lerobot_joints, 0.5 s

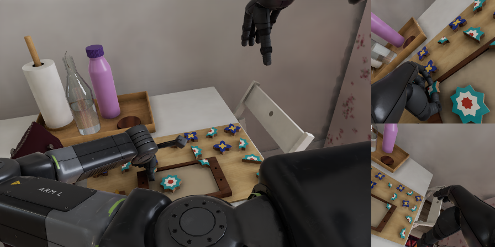R joints 130 14 -77 97 -93 102 -98, 437 22 409, 0 0 -100, 100 0 0, 96, tips 15 -12 123, 21 106 124, 4 106 125, -13 107 122, -28 104 102. L joints 93 65 -106 114 44 -56 69, 502 295 30, -2 2 -100, -100 -4 2, 9, tips 18 -30 107, 18 -63 108, 6 -45 62, -10 -43 55, -22 -42 51. Torso joints 206. Base. Camera -105 247 621, 82 -9 -57, -15 -99 -6
{"right_j1.pos": 129.6, "right_j2.pos": 14.2, "right_j3.pos": -77.3, "right_j4.pos": 97.0, "right_j5.pos": -93.4, "right_j6.pos": 102.0, "right_j7.pos": -98.2, "right_grip.pos": 100, "right_thumb_x.pos": 14.9, "right_thumb_y.pos": -12.1, "right_thumb_z.pos": 123.1, "right_index_x.pos": 21.1, "right_index_y.pos": 105.6, "right_index_z.pos": 124.2, "right_middle_x.pos": 3.9, "right_middle_y.pos": 106.3, "right_middle_z.pos": 125.3, "right_ring_x.pos": -12.5, "right_ring_y.pos": 106.7, "right_ring_z.pos": 121.6, "right_little_x.pos": -28.1, "right_little_y.pos": 104.4, "right_little_z.pos": 102.2, "left_j1.pos": 92.5, "left_j2.pos": 64.6, "left_j3.pos": -105.9, "left_j4.pos": 113.8, "left_j5.pos": 43.6, "left_j6.pos": -55.7, "left_j7.pos": 69.3, "left_grip.pos": 9, "left_thumb_x.pos": 18.2, "left_thumb_y.pos": -30.0, "left_thumb_z.pos": 106.5, "left_index_x.pos": 18.2, "left_index_y.pos": -62.6, "left_index_z.pos": 107.9, "left_middle_x.pos": 6.4, "left_middle_y.pos": -44.7, "left_middle_z.pos": 62.5, "left_ring_x.pos": -10.4, "left_ring_y.pos": -43.3, "left_ring_z.pos": 55.5, "left_little_x.pos": -22.1, "left_little_y.pos": -42.0, "left_little_z.pos": 50.7, "t1.pos": 205.7, "forward.pos": 0.0, "left.pos": 0.0, "turn_left.pos": 0.0}

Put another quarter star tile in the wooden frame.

{"right_j1.pos": 129.6, "right_j2.pos": 14.2, "right_j3.pos": -77.3, "right_j4.pos": 97.0, "right_j5.pos": -93.4, "right_j6.pos": 102.0, "right_j7.pos": -98.2, "right_grip.pos": 100, "right_thumb_x.pos": 14.9, "right_thumb_y.pos": -12.0, "right_thumb_z.pos": 123.1, "right_index_x.pos": 21.1, "right_index_y.pos": 105.6, "right_index_z.pos": 124.3, "right_middle_x.pos": 3.9, "right_middle_y.pos": 106.3, "right_middle_z.pos": 125.3, "right_ring_x.pos": -12.6, "right_ring_y.pos": 106.7, "right_ring_z.pos": 121.6, "right_little_x.pos": -28.2, "right_little_y.pos": 104.3, "right_little_z.pos": 102.2, "left_j1.pos": 91.6, "left_j2.pos": 64.3, "left_j3.pos": -106.0, "left_j4.pos": 113.2, "left_j5.pos": 42.7, "left_j6.pos": -55.0, "left_j7.pos": 69.8, "left_grip.pos": 0, "left_thumb_x.pos": 18.2, "left_thumb_y.pos": -34.0, "left_thumb_z.pos": 104.5, "left_index_x.pos": 19.0, "left_index_y.pos": -57.1, "left_index_z.pos": 105.5, "left_middle_x.pos": 6.4, "left_middle_y.pos": -44.8, "left_middle_z.pos": 62.5, "left_ring_x.pos": -10.6, "left_ring_y.pos": -43.7, "left_ring_z.pos": 55.3, "left_little_x.pos": -21.7, "left_little_y.pos": -42.0, "left_little_z.pos": 50.7, "t1.pos": 205.8, "forward.pos": 0.0, "left.pos": 0.0, "turn_left.pos": 0.0}
